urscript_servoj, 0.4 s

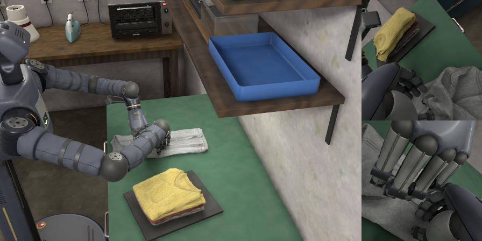R joints 75 28 -89 82 101 -49 -38, 554 -13 819, 1 3 -100, 13 99 3, 14, tips 15 32 125, 21 61 125, 4 62 125, -12 62 122, -28 64 110. L joints 53 30 -57 106 76 -74 -22, 462 20 862, 0 0 -100, -11 99 0, 33, tips 15 -23 124, 21 -71 125, 4 -71 126, -13 -72 122, -28 -73 110. Torso joints 633. Base. Camera 387 -1309 1856, 17 81 -56, 98 -22 -2
servoj([1.3136, 0.4918, -1.5609, 1.4313, 1.7599, -0.8487, -0.6643]) # right
rq_move(217) # right
set_thumb([0.015, 0.032, 0.125]) # right
set_index([0.021, 0.061, 0.125]) # right
set_middle([0.004, 0.062, 0.125]) # right
set_ring([-0.012, 0.062, 0.122]) # right
set_little([-0.028, 0.064, 0.110]) # right
servoj([0.9241, 0.5321, -0.9884, 1.8520, 1.3221, -1.2981, -0.3836]) # left
rq_move(166) # left
set_thumb([0.015, -0.023, 0.124]) # left
set_index([0.021, -0.071, 0.125]) # left
set_middle([0.004, -0.071, 0.126]) # left
set_ring([-0.013, -0.072, 0.122]) # left
set_little([-0.028, -0.073, 0.110]) # left
set_torso([0.633])
set_base([0.000, 0.000, 0.0000])

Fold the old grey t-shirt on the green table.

servoj([1.3086, 0.4904, -1.5610, 1.4261, 1.7617, -0.8469, -0.6701]) # right
rq_move(215) # right
set_thumb([0.014, 0.032, 0.124]) # right
set_middle([0.003, 0.062, 0.126]) # right
servoj([0.8991, 0.5239, -1.0033, 1.8314, 1.2997, -1.2718, -0.4031]) # left
rq_move(165) # left
set_thumb([0.015, -0.022, 0.124]) # left
set_base([0.000, 0.000, -0.0001])
